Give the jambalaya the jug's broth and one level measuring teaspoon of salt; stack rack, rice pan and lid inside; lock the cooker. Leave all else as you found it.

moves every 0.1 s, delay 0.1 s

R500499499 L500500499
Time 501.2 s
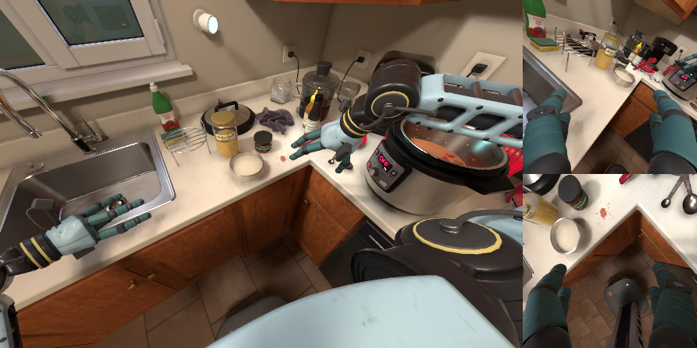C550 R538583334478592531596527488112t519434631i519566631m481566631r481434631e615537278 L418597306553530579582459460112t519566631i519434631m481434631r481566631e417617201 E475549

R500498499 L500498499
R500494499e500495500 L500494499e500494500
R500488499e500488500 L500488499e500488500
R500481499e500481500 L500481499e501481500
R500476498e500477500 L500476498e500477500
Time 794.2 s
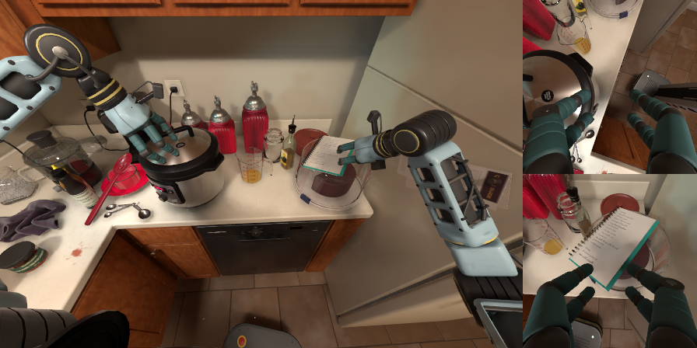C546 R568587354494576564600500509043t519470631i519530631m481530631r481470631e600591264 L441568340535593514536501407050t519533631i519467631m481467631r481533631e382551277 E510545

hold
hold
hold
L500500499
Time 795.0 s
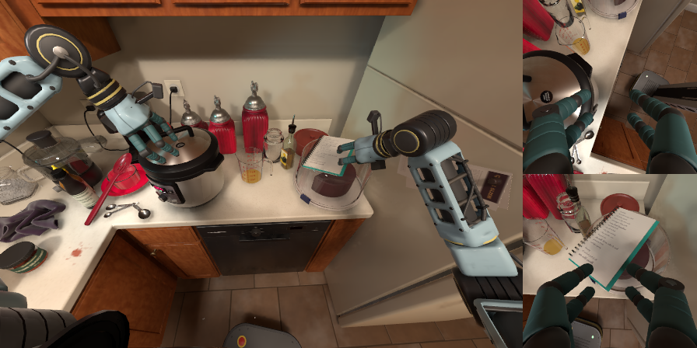C546 R568587353494576564600500509043t519470631i519530631m481530631r481470631e600591264 L440568340535593513535500406050t519533631i519467631m481467631r481533631e382551277 E510545

L501500498
hold
hold
hold
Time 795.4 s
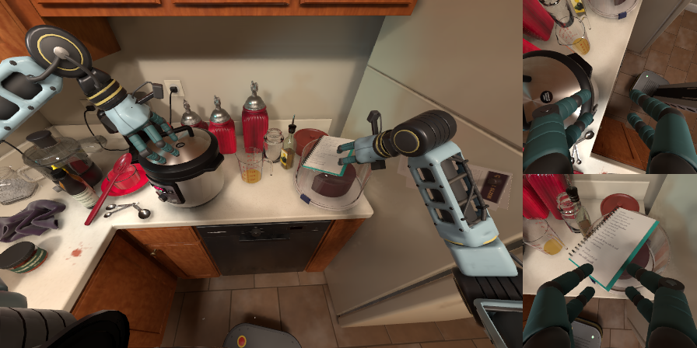C546 R568587353494576564600500509043t519470631i519530631m481530631r481470631e600591264 L441568340535593514535500406050t519533631i519467631m481467631r481533631e382551277 E510545

hold
hold
hold
hold
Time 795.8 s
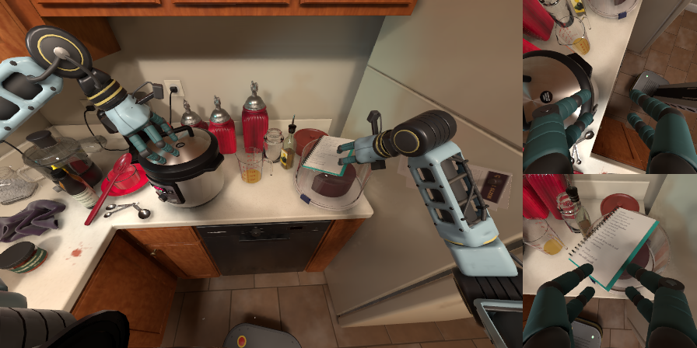C546 R568587353494576564600500509043t519470631i519530631m481530631r481470631e600591264 L441568340535593514535500406050t519533631i519467631m481467631r481533631e382551277 E510545

done
